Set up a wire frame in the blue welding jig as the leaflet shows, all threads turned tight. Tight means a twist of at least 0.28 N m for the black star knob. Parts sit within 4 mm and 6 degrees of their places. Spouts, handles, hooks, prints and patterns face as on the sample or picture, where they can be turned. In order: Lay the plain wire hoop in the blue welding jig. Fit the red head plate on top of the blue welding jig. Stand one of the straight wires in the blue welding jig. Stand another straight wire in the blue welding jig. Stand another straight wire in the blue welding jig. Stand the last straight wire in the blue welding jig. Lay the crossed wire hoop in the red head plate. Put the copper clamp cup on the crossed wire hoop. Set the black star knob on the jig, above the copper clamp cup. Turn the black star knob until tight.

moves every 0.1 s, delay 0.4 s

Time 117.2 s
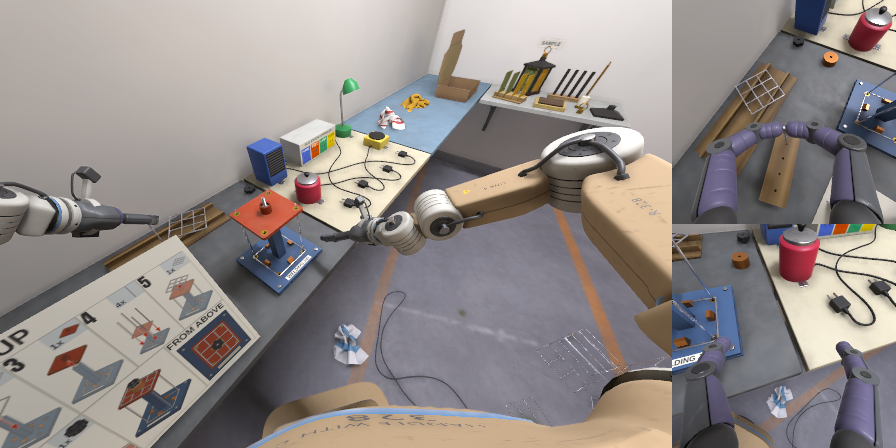C546 R510620360455561565582500557126t500428646i500571647e591545315 L394592342508572569599500489001t500510630i500492630e369525244

L501490499t500496498
L501484499
L501479500
L503473500
L506468500500501500500
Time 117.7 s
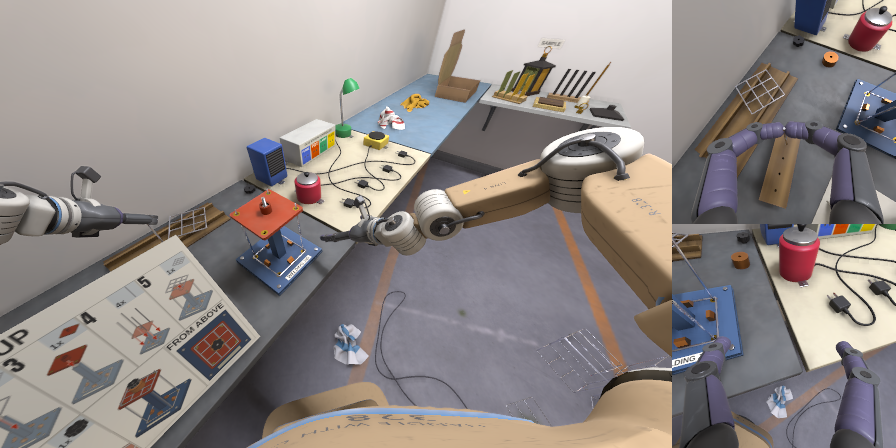C546 R510620360455561565582500557126t500428646i500571647e591545315 L394592342508572569599500489000t500509629i500493629e369525243

L510463499
L514460498500501500500e509478502
L519458497500502500500
L523457497500503500500
L528459496500503501500
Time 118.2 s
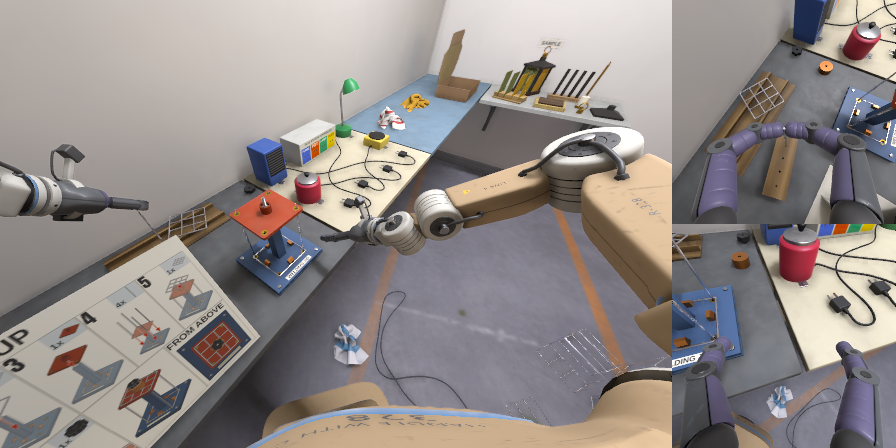C546 R510620360455561565582500557126t500428646i500571647e591545315 L395581342508572569599500488000t500509629i500493629e370520242

L533461495500503501500
L538464495501504500500
L541467494501504500500
L544472494501505500500
L546476493500505500500e522479509
